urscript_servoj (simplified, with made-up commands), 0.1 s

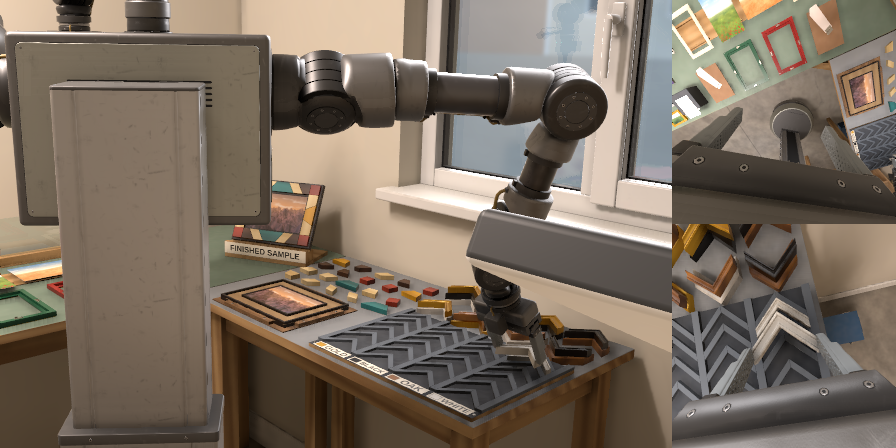R joints 44 95 -119 114 4 -42 -44, 200 -639 52, 28 -37 -88, -80 -60 0, 87. L joints 134 15 -133 76 -74 48 142, 587 235 498, 0 0 -100, 0 -100 0, 110. Torso joints 855. Base. Camera -1146 -184 619, 97 -8 -23, -8 -100 2
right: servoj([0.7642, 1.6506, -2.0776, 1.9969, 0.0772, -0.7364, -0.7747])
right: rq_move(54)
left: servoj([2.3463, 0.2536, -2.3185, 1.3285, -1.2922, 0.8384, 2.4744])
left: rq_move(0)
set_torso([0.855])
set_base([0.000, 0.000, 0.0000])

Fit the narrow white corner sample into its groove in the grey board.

right: servoj([0.7774, 1.6136, -2.1316, 1.9670, 0.1214, -0.7393, -0.7752])
right: rq_move(77)
left: servoj([2.3462, 0.2552, -2.3173, 1.3311, -1.2918, 0.8368, 2.4761])
set_base([0.000, 0.000, -0.0006])
